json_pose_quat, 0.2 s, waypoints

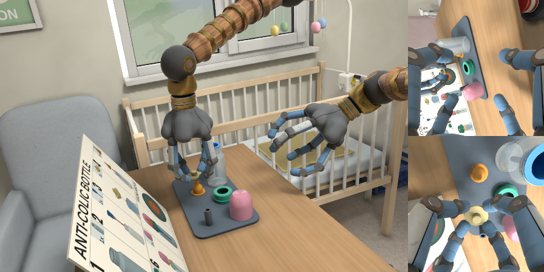R 791 -518 105, 1 0 -100, -38 92 0, 36, tips 0 -26 179, 28 0 179, 0 29 179, -28 0 179. L 544 -446 107, 65 -50 -57, -75 -32 -58, 104, tips 0 62 179, 61 0 179, 0 -61 179, -62 0 178. Camera 1083 145 497, -42 -83 -38, -86 49 -12
{"right": {"position": [0.791, -0.518, 0.105], "rotation": [0.004, -0.194, 0.981, -0.002], "gripper": 0.036, "thumb": [0.000, -0.026, 0.179], "index": [0.028, 0.000, 0.179], "middle": [0.000, 0.029, 0.179], "ring": [-0.028, 0.000, 0.179]}, "left": {"position": [0.544, -0.446, 0.107], "rotation": [0.030, -0.667, 0.584, -0.462], "gripper": 0.104, "thumb": [0.000, 0.062, 0.179], "index": [0.061, 0.000, 0.179], "middle": [0.000, -0.061, 0.179], "ring": [-0.062, 0.000, 0.178]}}

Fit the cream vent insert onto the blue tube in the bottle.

{"right": {"position": [0.742, -0.546, 0.164], "rotation": [0.001, -0.224, 0.975, 0.002], "gripper": 0.021, "thumb": [0.000, -0.021, 0.177], "index": [0.022, 0.000, 0.176], "middle": [0.000, 0.022, 0.176], "ring": [-0.023, 0.000, 0.176]}, "left": {"position": [0.544, -0.446, 0.106], "thumb": [0.000, 0.062, 0.178], "index": [0.062, 0.000, 0.178], "middle": [0.000, -0.062, 0.178]}}
